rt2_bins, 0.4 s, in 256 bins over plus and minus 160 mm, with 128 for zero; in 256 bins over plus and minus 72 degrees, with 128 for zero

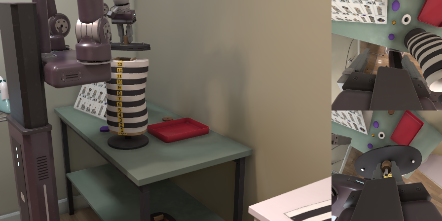R 305 2 1186, 18 13 -97, 61 -79 0, 27. L 301 233 1082, -1 0 -100, 0 -100 0, 94. Base. Camera -551 -1479 1366, 56 78 -28, 81 -59 -1

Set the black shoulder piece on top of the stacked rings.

0 118 120 120 128 128 128 208 128 128 128 128 128 128 0 128 128 128
